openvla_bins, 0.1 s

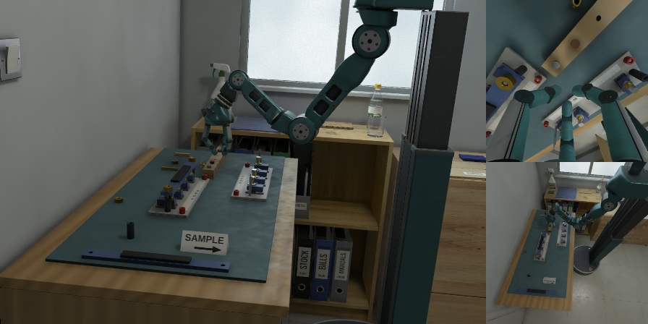R -75 -39 1771, 3 97 25, 99 -6 12, 22, tips 0 -19 153, 16 9 152, -17 10 152. Base. Camera 1409, 5 -96 -27

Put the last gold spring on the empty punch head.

118 128 144 128 137 128 38 128 128 128 128 128 128 128 128 128 128 128 128
